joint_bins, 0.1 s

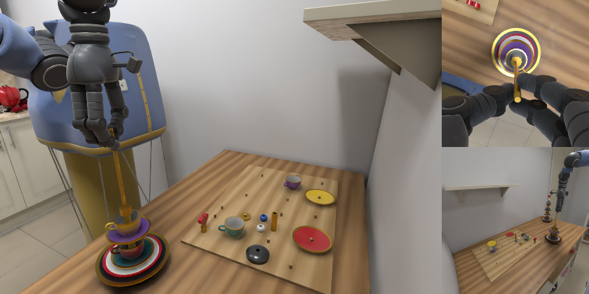R joints 147 59 -129 135 -80 28 -133, 521 -353 327, 0 0 -100, 37 -93 0, 0, tips 0 -9 176, 15 10 178, -15 3 174. Torso joints 664. Base. Camera 954 -623 475, -50 79 -35, 85 53 -1

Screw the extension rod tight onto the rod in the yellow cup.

129 127 126 129 130 128 165 0 128 128 128 128 128 128 128 128 128 129 128 128 128
